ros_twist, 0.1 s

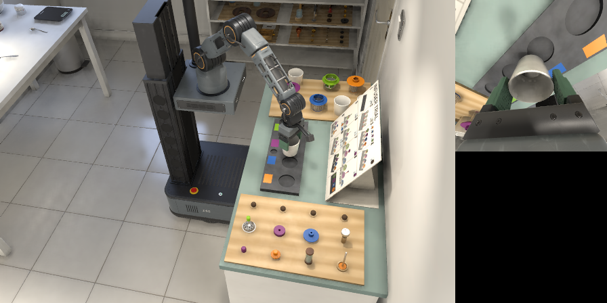R 457 -317 109, 0 0 -100, -52 -85 0, 71. Base. Camera 541 -1440 1268, -20 65 -73, 97 22 -8

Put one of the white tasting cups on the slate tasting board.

twist: {linear: {x: -0.004, y: -0.227, z: 0.004}, angular: {x: -0.01, y: -0.04, z: -0.11}}
gripper: {position: 0.067}
cmd_vel: {linear: {x: 0.000, y: 0.000}, angular: {z: 0.00}}
